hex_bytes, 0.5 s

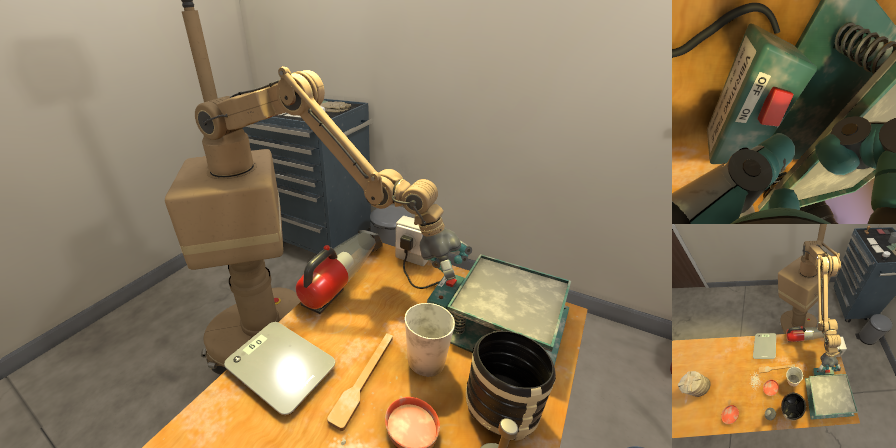R 256 622 758, 35 90 -26, 72 -44 -54, 28, tips 0 -3 115, 30 17 96, -30 17 96. Camera 721, -4 52 86, 100 7 0

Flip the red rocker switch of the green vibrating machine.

7EF793950800800800CA4800800800800800800800800800
